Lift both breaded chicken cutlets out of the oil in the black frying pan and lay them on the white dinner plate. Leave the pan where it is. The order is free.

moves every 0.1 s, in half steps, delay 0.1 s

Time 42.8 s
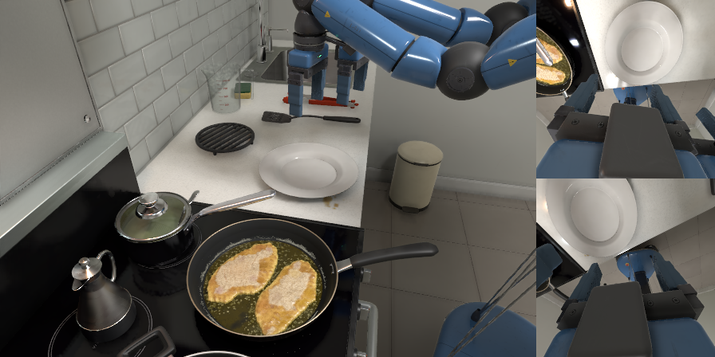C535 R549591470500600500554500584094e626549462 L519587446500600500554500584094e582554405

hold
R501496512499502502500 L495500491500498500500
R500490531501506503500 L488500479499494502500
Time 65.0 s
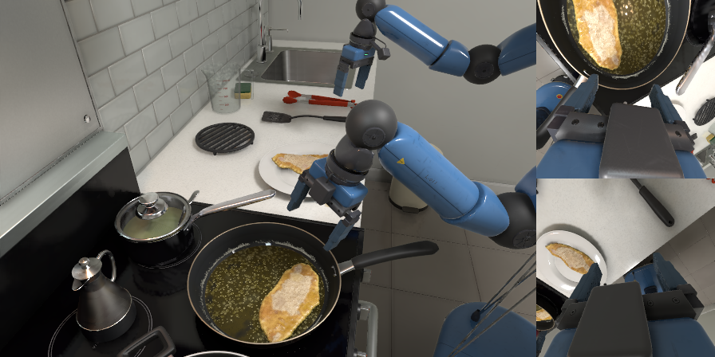C535 R556604510487599505574506567094e633577481 L512618370469595507434473570094e599605366

L460516414506476487500
L465526422505476485500
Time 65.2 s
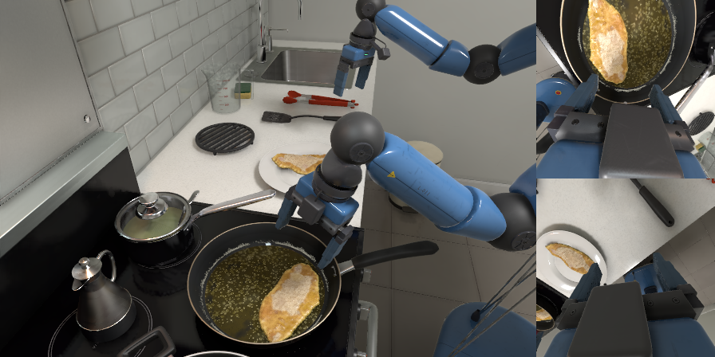C535 R556604510487599505574506567094e633577481 L507620360474596507426475563094e594602362

L473540438504476482500
L480552455503480479500
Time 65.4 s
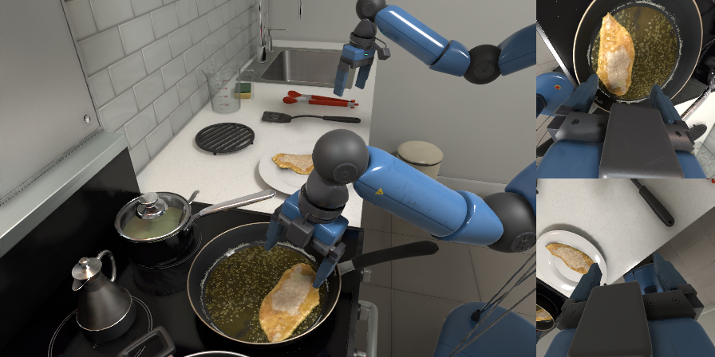C535 R556604510487599505574506567094e633577481 L505625354481598506419480555094e590599359

L487548471503484484500
L493534483503488488500
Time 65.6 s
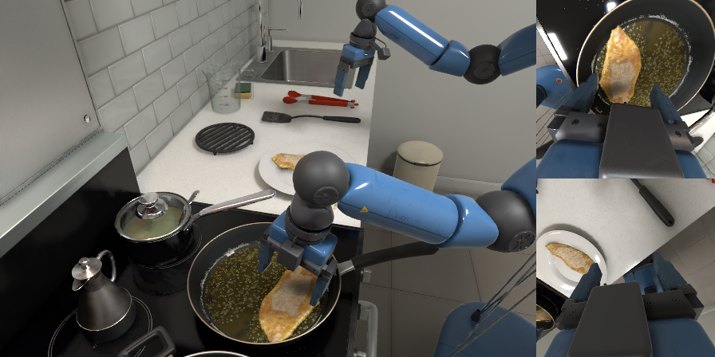C535 R556604510487599505574506567094e633577481 L503630351485599507416484551094e588597357

L499516493
L501504498
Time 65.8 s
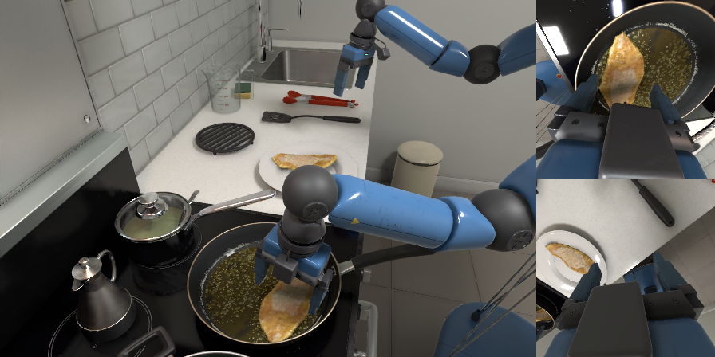C535 R556604510487599505574506567094e633577481 L503632350488599507414486549094e586596356

hold
hold
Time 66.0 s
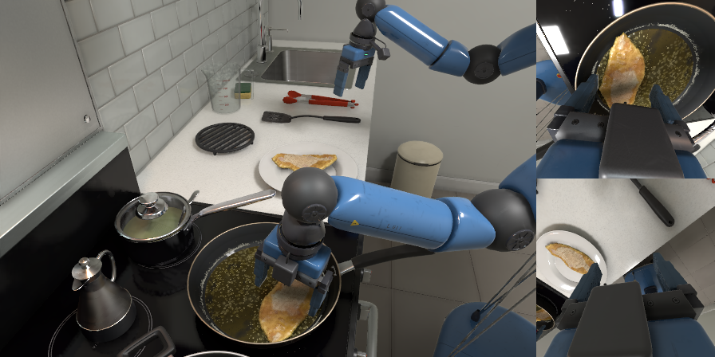C535 R556604510487599505574506567094e633577481 L503632350488599507414486549094e587596356

L506510505498510499500
L512522508498520499500
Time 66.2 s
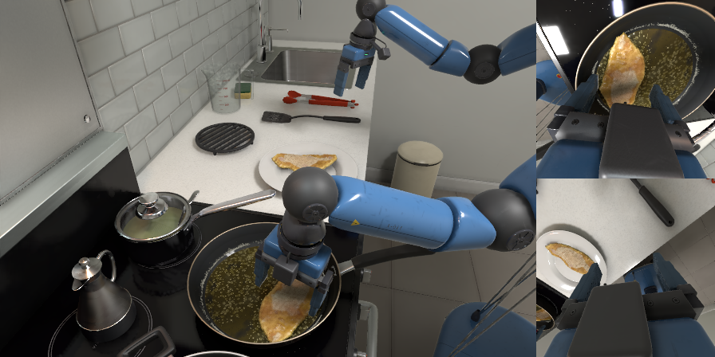C535 R556604510487599505574506567094e633577481 L504634351488599507417486554094e587596357

L510526507500520500500
L507522504502514501500
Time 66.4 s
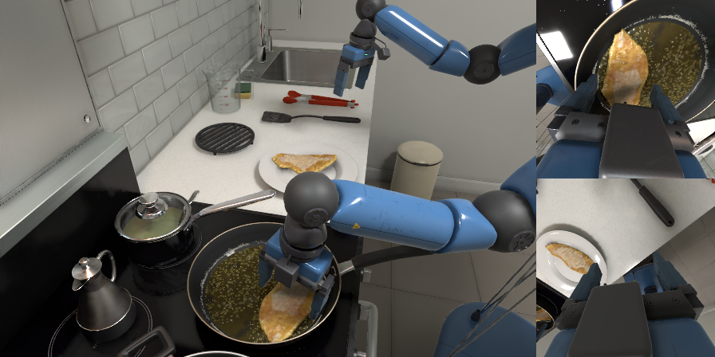C535 R556604510487599505574506567094e633577481 L505636352489599508420486559094e588597357

L505520503
L501518503
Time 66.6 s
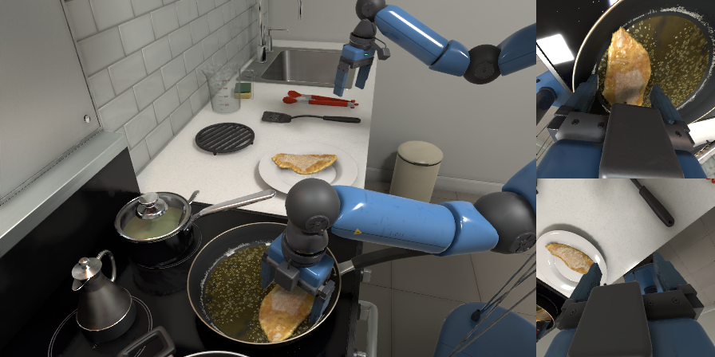C535 R556604510487599505574506567094e633577481 L505638352488599509422486561094e589598357

L498514504
L495516506
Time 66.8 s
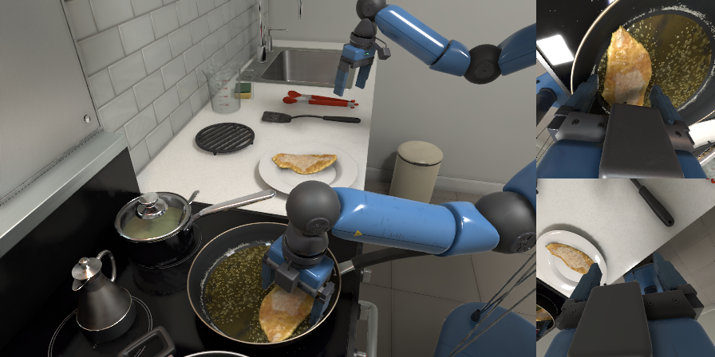C535 R556604510487599505574507567094e633577481 L505639352489599508422486561093e589598357

L488514510501498498500
L484512510499496497500
